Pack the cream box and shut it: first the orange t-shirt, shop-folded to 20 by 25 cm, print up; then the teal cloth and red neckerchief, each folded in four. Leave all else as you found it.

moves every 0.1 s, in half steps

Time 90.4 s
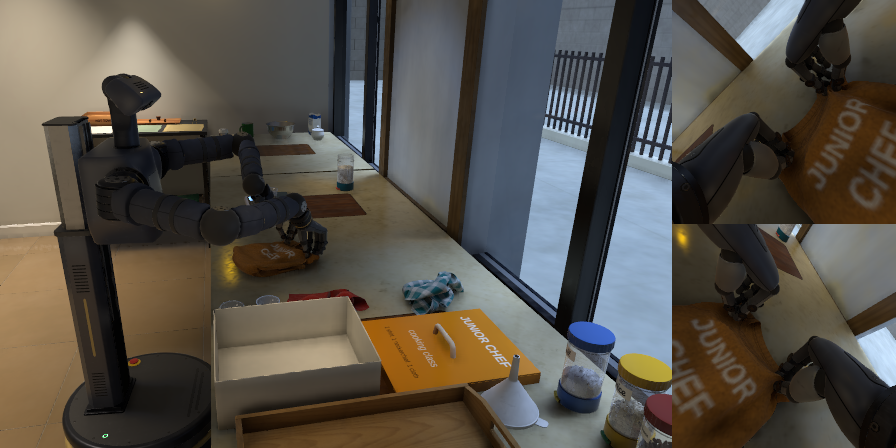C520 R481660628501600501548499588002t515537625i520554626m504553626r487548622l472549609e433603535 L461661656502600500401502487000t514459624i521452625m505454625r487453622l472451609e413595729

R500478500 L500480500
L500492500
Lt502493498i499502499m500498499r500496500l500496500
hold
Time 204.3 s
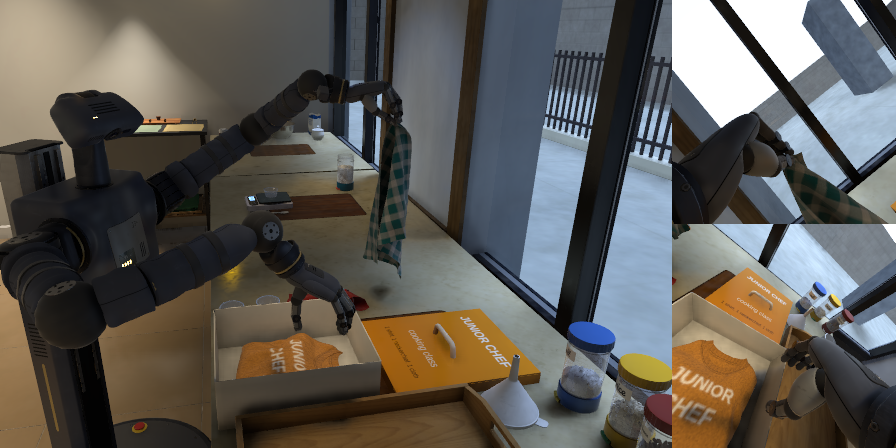C520 R495624462498600500599502513064t515507625i521586625m504586625r488587622l472589609e409589409 L538544569567575498426567502000t515461625i521450626m504452626r488453622l472451609e443562626

hold
hold
hold
hold
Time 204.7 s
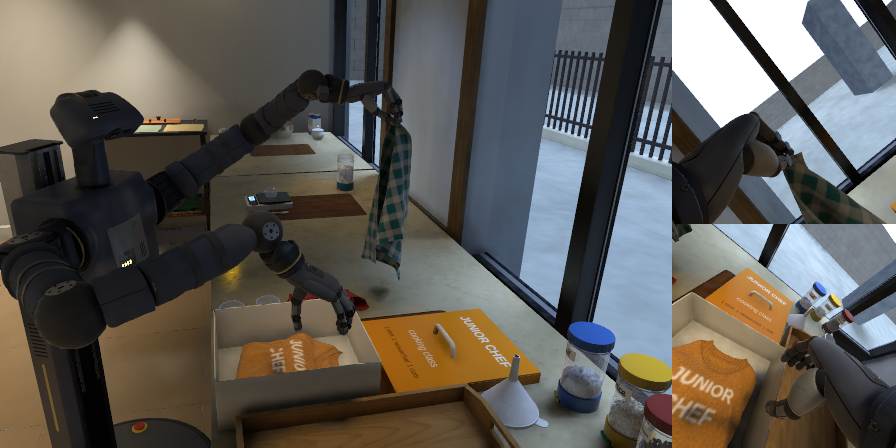C520 R495624462498600500599502513064t515507625i521586625m504586625r488587622l472589609e409589409 L538544569567575498426567502000t515461625i521450626m504452626r488453622l472451609e443562626

hold
hold
hold
hold
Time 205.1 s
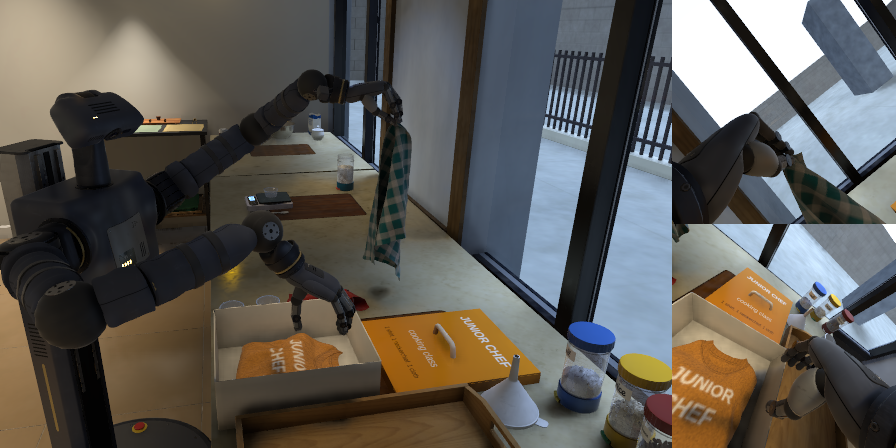C520 R495624462498600500599502513064t515507625i521586625m504586625r488587622l472589609e409589409 L538544569567575498426567502000t515461625i521450626m504452626r488453622l472451609e443562626

hold
hold
hold
hold
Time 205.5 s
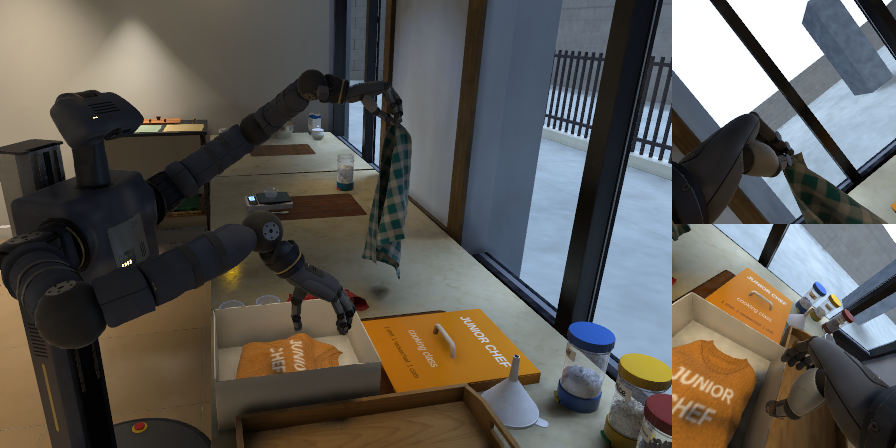C520 R495624462498600500599502513064t515507625i521586625m504586625r488587622l472589609e409589409 L538544569567575498426567502000t515461625i521450626m504452626r488453622l472451609e443562626

hold
hold
hold
hold
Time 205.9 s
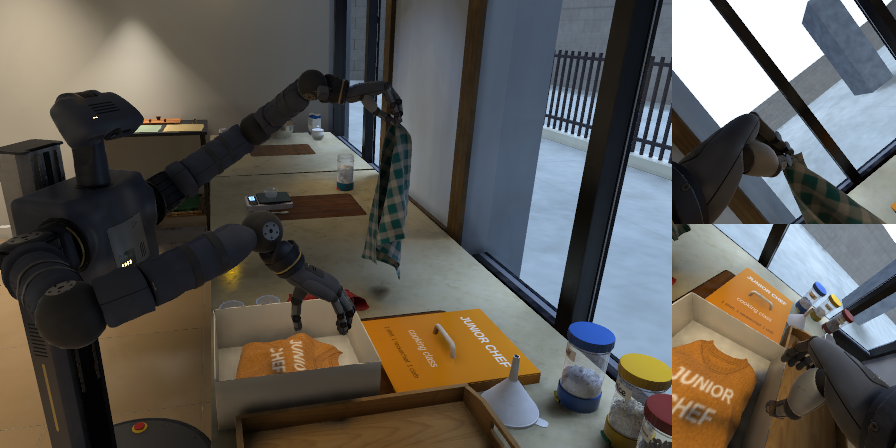C520 R495624462498600500599502513064t515507625i521586625m504586625r488587622l472589609e409589409 L538544569567575498426567502000t515461625i521450626m504452626r488453622l472451609e443562626

hold
hold
hold
hold
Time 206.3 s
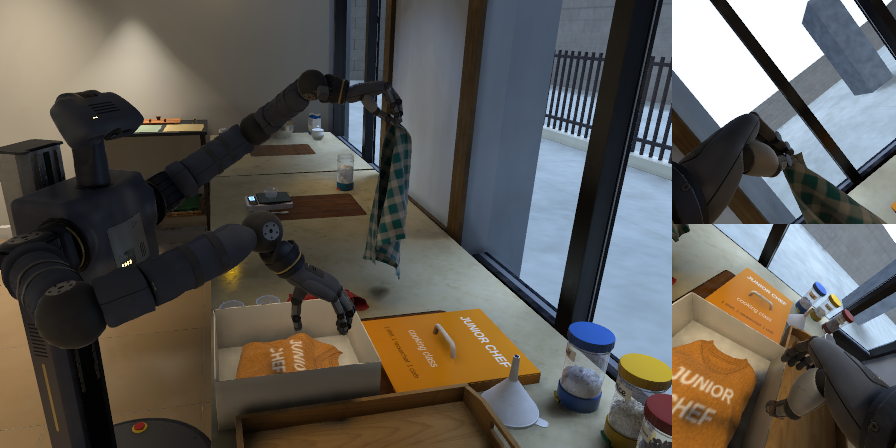C520 R495624462498600500599502513064t515507625i521586625m504586625r488587622l472589609e409589409 L538544569567575498426567502000t515461625i521450626m504452626r488453622l472451609e443562626

hold
hold
hold
hold
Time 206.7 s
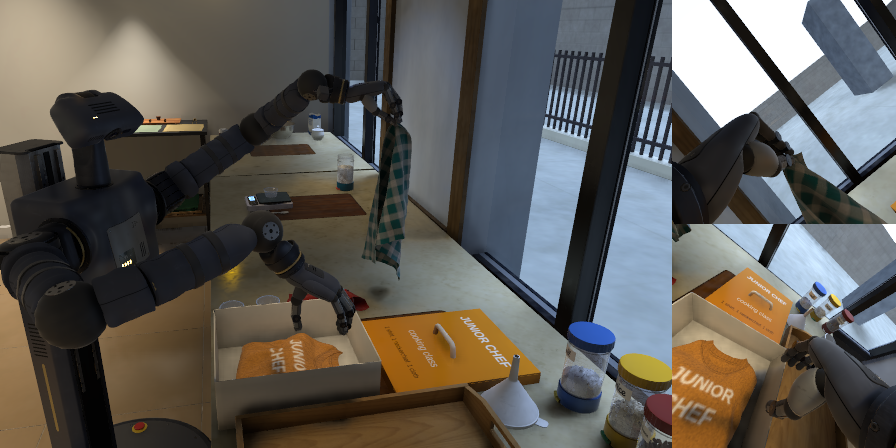C520 R495624462498600500599502513064t515507625i521586625m504586625r488587622l472589609e409589409 L538544569567575498426567502000t515461625i521450626m504452626r488453622l472451609e443562626

hold
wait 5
R497498497504502499500t500499500 L496500510
R493498493510504496500r500499500 L494498520499498499500
R489496488516508496500t500504500i500497500m500499500 L489496532
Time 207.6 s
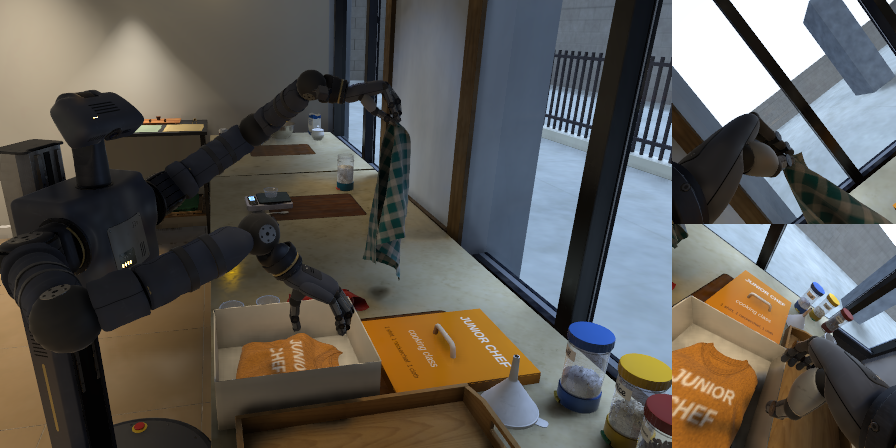C520 R494623462500600504599500512065t515507625i521586625m504586625r488587622l472589609e407590408 L538544571567574499426567502000t515461625i521450626m504452626r488453622l472451609e442563628

R486494486518510496500t500502500i500499500r500498500l500499500 L485494539500498500500
R483494483523512495500t500504500i500497500m500498500r500499500 L483494546500496500500
R482496481526514495500t500500499i501500500m500499500r500499500l500498500 L482494550
R482494481526514495500t500503500i500498500m500499500r500499500l500499500 L479494550500498500500
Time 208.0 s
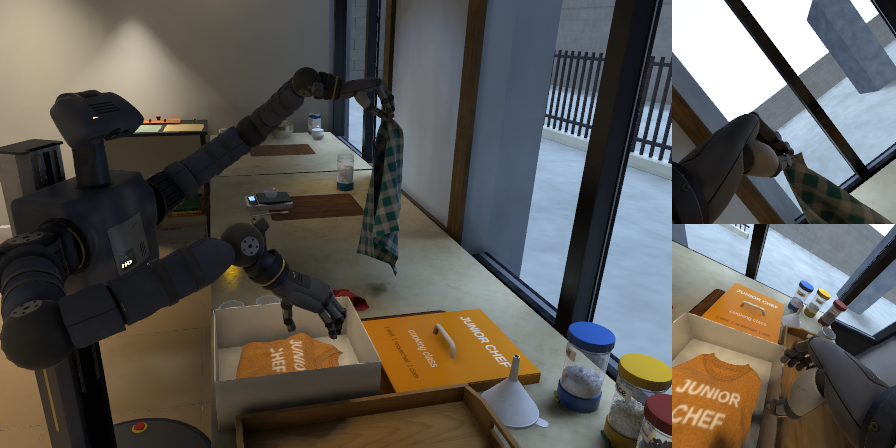C520 R491622459504598519600495502059t515510625i521584625m504585625r488586622l472588609e400593403 L534543580567574500426567500000t515461625i521450626m504452626r488453622l472451609e438565634

R482496484526512495500t500499500i500499500l500499500 L476494550500496500500e472506532
R482496484526512495500i499500500m500499500r500499500 L476494550
R483496483526514495500t500499500r500499500l500499500e454508478 L475496549500496500500
R483496483527514494500m500499500r500499500 L475498546
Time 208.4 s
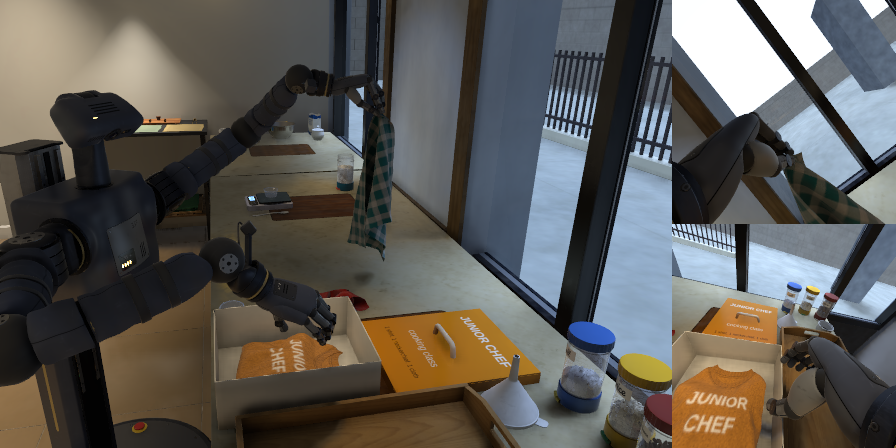C520 R487621456512591539599492490059t515510625i521584625m504584625r488585622l472586609e391596398 L529542592567574502426567498000t515461625i521450626m504452626r488453622l472451609e433568640

R483496483526514495500r500498500l500499500 L473498545500496500500
R483496483526512495500t500505500i500497500m500499500r500499500 L472496543
R483496485523512495500t500502500i501499500m500499500r500499500 L471498542501496501500
R483498485523512495500t500505500i500497500m500498500 L471500542
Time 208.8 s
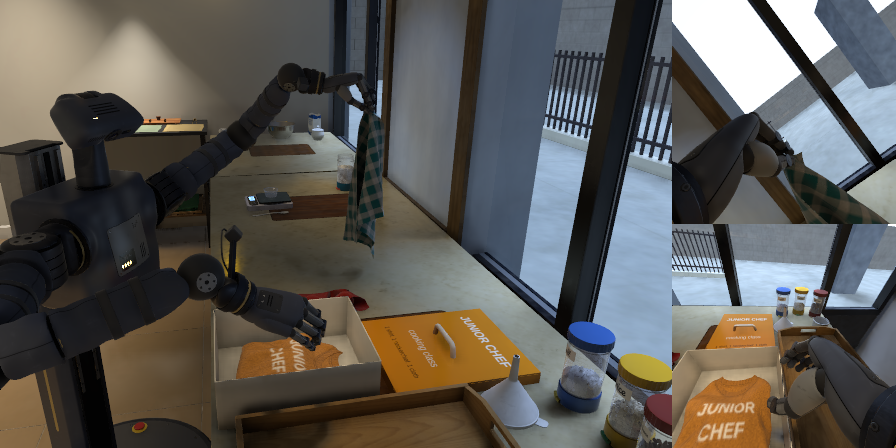C520 R485620453518584552598491480055t515512625i521582625m504583625r488584622l472585609e382599394 L523542601567574503426567496000t515461625i521450626m504452626r488453622l472451609e428571646

R485498487521510496500t500500499i501500500m500499500r500499500l500499500 L469500540500498500500
R486498486520510495500t500499500 L467500540500496500500
R485498487518510496500t500498500 L464500540
R485498487518510496500 L462500539500498500500
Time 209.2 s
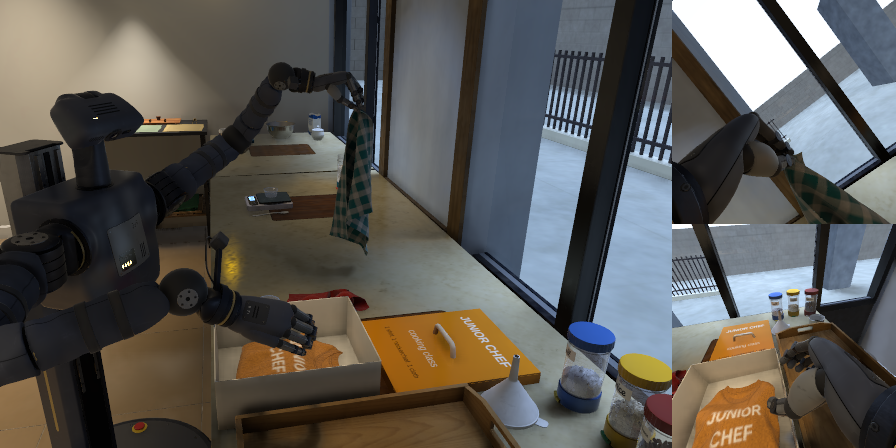C520 R482619450526574562595491471055t515512624i521582625m504582625r488583622l472584609e374601392 L516542609567574505426567495000t515461625i521450626m504452626r488453622l472451609e423575651

R485498487521510496500m500499500r500499500 L461500537499496501500e471514522
R486498488521512496500 L460498536
R486498488520510495500t500501500i499499500l500499500 L458498534500496500500
R486498488520510495500 L457500533
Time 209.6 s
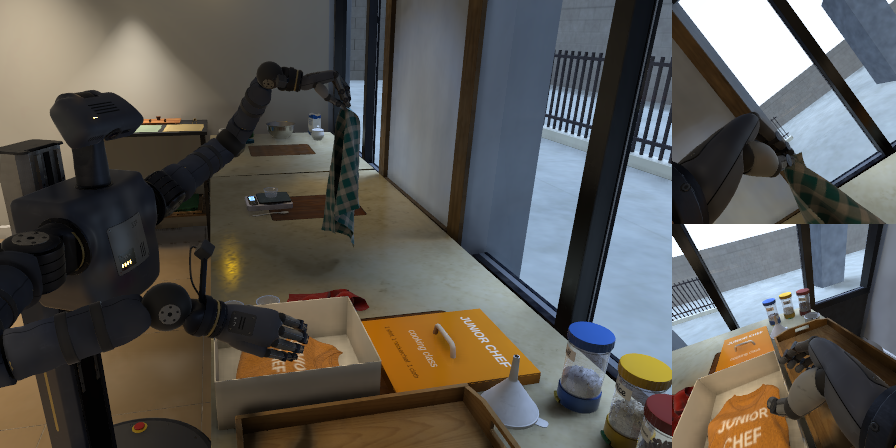C520 R479618448534562571592493462055t515512624i521582625m504582625r488582622l472584609e367602391 L506542618567574506427567492000t515461625i521450626m504452626r488453622l472451609e418579655

R486498488520510495500r500499500 L454500533500498500500
R486498488518510496500m500499500 L453500531500498500500
R486498488518510496500t500501500 L453500531501496501500
R489498488518510496500 L454498527
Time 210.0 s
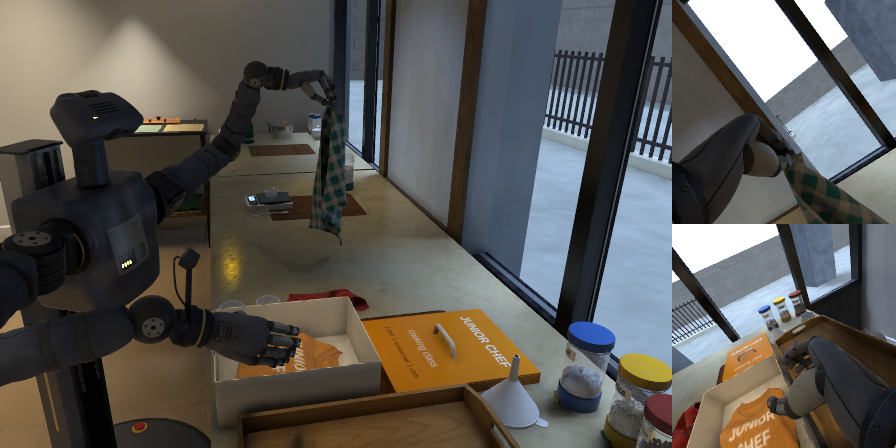C520 R476617446541550576589497454053t515513624i521581625m504581625r488581622l472583609e361602391 L496542625567574508427567491000t515461625i521450626m504452626r488453622l472451609e413584658

R492500491517508498500 L458500523499498501500
R493500496514506498500 L467500518499498501500
R494500497509506497500 L478500512500498500500
R497500497 L489500505
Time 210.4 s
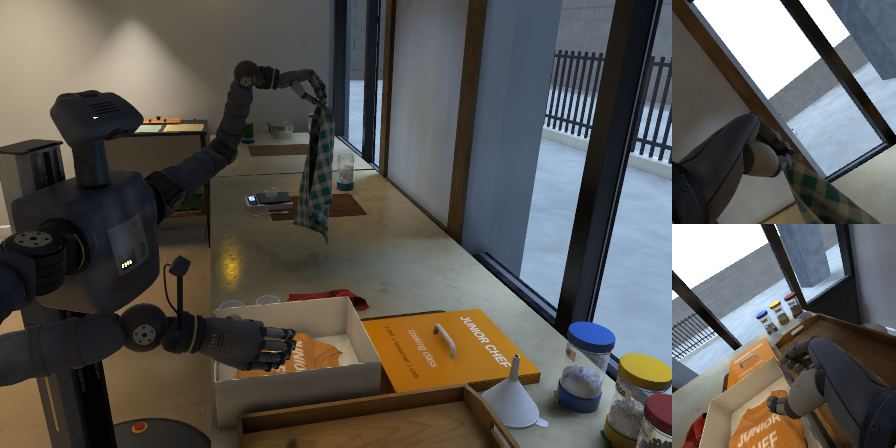C520 R475617445546543578587499450053t515513624i521581625m504581625r488581622l472583609e357602391 L490542628567574508427567490000t515461625i521450626m504452626r488453622l472451609e410587660

hold
hold
hold
hold
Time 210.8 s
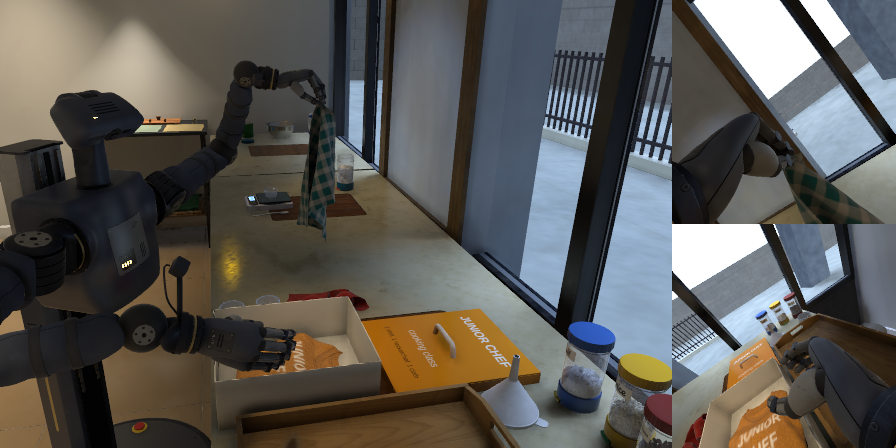C520 R475617444546542578586499449053t515513624i521581625m504581625r488581622l472583609e357602391 L490542628567574509427567490000t515461625i521450626m504452626r488453622l472451609e410587660

L501498499
B500500502
R503500503501498501500 L501500499 B500500503
R503500506 L501500499 B500500504
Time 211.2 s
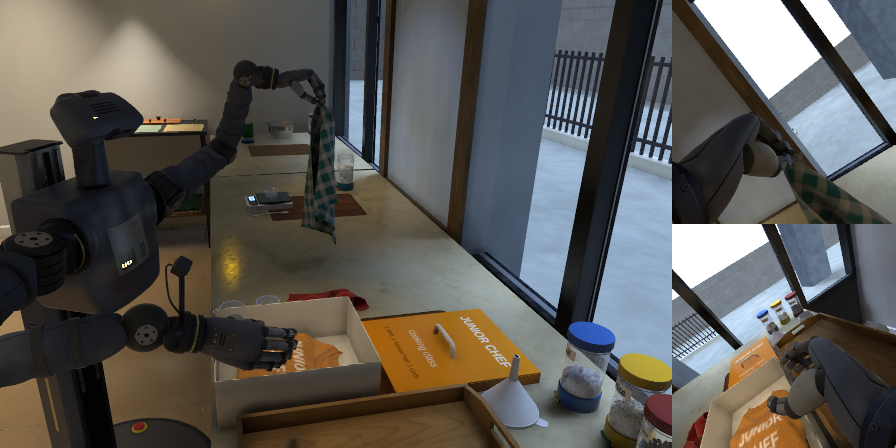C520 R476617446545542579587500451053t515513624i521581625m504581625r488581622l472583609e358602391 L490542629567574509427567490000t515461625i521450626m504452626r488453622l472451609e409587660

R503500506 L503500494500502500500 B500500505
R503500503 L504500493 B500500506
R503500503 L504500493 B500500507
R503500503500498500500 L507498490500502500500 B500500508
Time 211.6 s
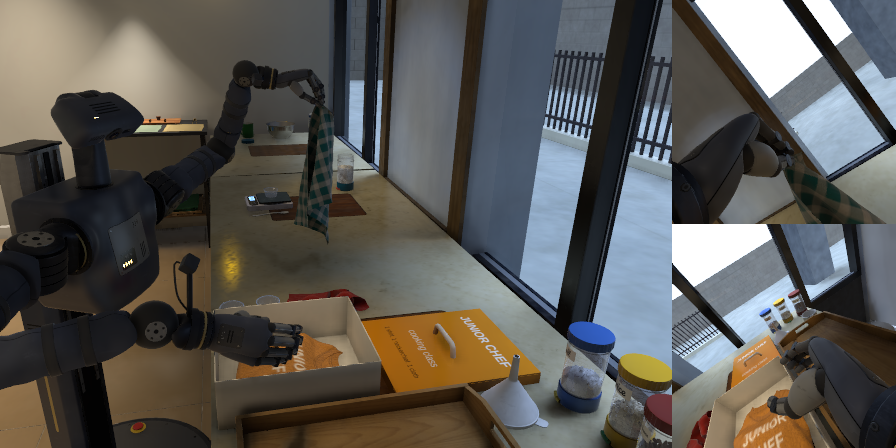C520 R478617449543542580588500452053t515513624i521581625m504581625r488581622l472583609e361603391 L489542630567574510427567489000t515461625i521450626m504452626r488453622l472451609e408586661

R501500504 L507498487 B500500509
R503500503 L509500486500504500500 B500500510
R503500503 L512500483500504500500 B500500511
R503500503 L513500482500504500500 B500500512
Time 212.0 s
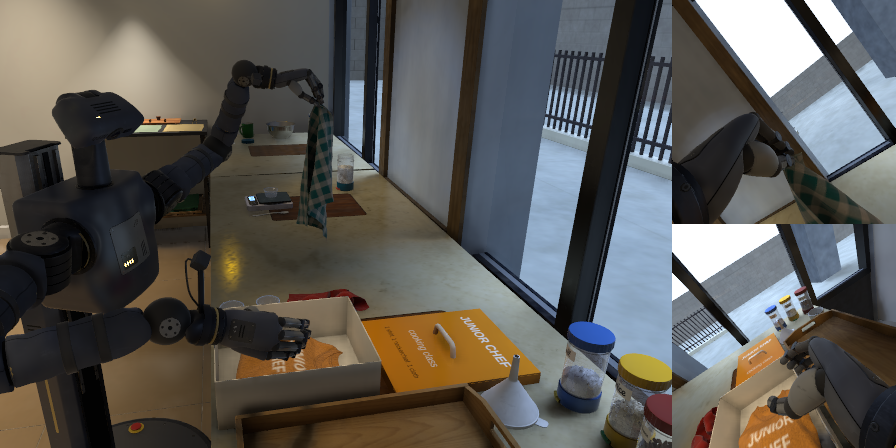C520 R480617453540542581590500455053t515513624i521581625m504581625r488581622l472583609e366603391 L488542630566574510427567489000t515461625i521450626m504452626r488453622l472451609e405585662

R501500504 L515500481500504500500 B500500512
R501500504500498500500 L515500478500504500500 B500500513
R501500504 L516500476500504500500 B500500514
R503500503 L516498476500506500500 B500500515
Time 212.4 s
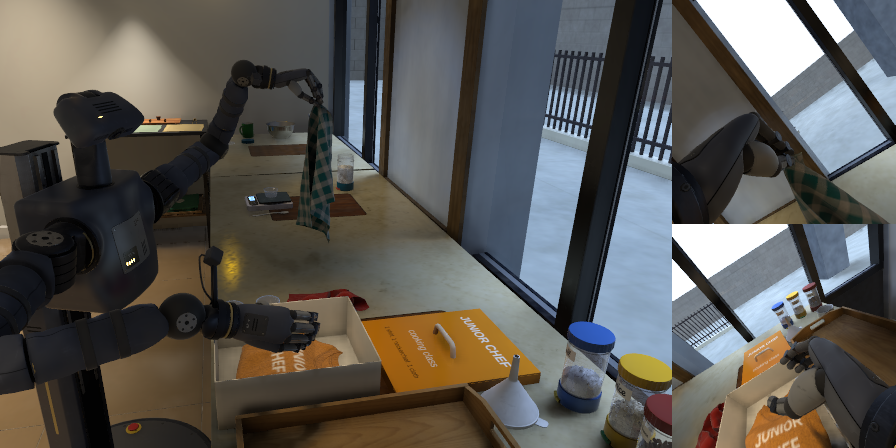C520 R484617459536542583592500460053t515513624i521581625m504581625r488581622l472583609e372603392 L488542631566574510427567488000t515461625i521450626m504452626r488453622l472451609e402583663

R503500503 L518500475500506500500e504488496 B500500516
R501500504 L519500474499506499500 B500500517
R501498504 L520498472499506499500 B500500518
R501498504500498500500 L523500469500506500500 B500500518
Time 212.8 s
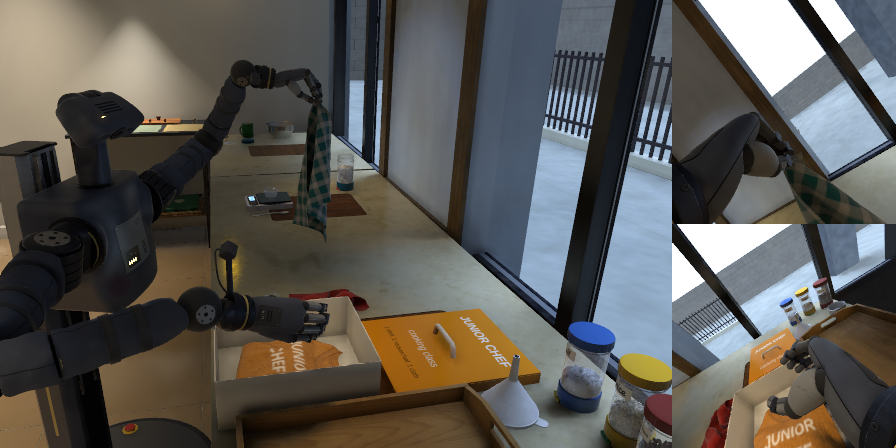C520 R488617467532542585594500465053t515513624i521581625m504581625r488581622l472583609e380603393 L487542632566574510427567487000t515461625i521450626m504452626r488453622l472451609e398581664

L523500467500508500500 B500500519
R501500501 L525500465500508500500 B500500519
R500500503 L523500467500508500500 B500500520
R501500504 L525500465500508500500 B500500521
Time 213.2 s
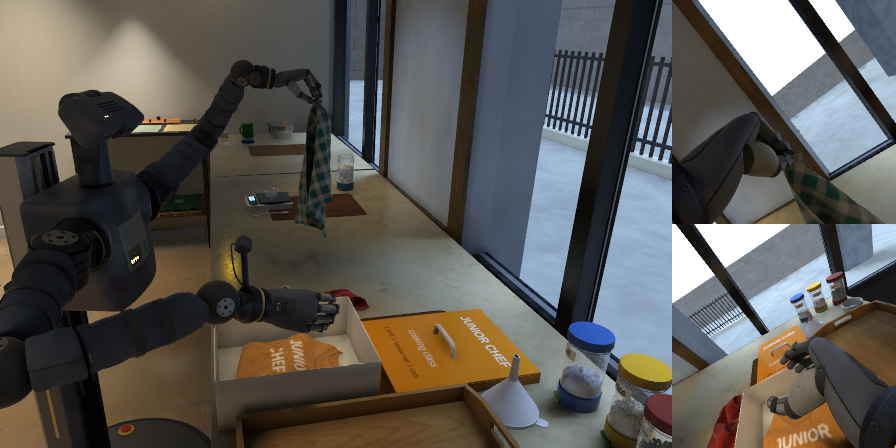C520 R492617474527542587596500471053t515513624i521581625m504581625r488581622l472583609e389603395 L487542632566574511427567488000t515461625i521450626m504452626r488453622l472451609e394578664

R501500504 L526498464500508500500 B500500522
R501500504 L528500462500508500500 B500500522
L528500460501508499500 B500500522
L528498460501508499500e517482489 B500500523
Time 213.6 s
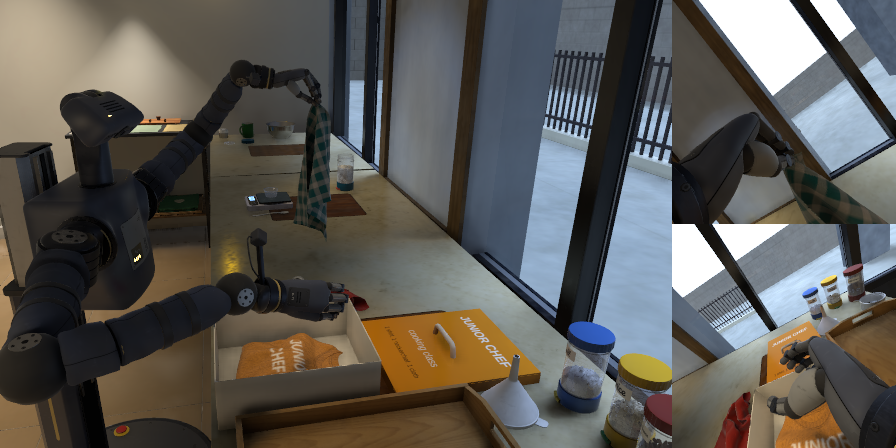C520 R495617484521542588597500477053t515513624i521581625m504581625r488581622l472583609e398604398 L487542633566574511427567488000t515461625i521450626m504452626r488453622l472451609e390575665

R501500501500498500500 L529498458499510499500e517482489 B500500523
L529498458499510499500 B500500524
R500500503 L532502458500510500500 B500500524
L532500458500508500500 B500500525
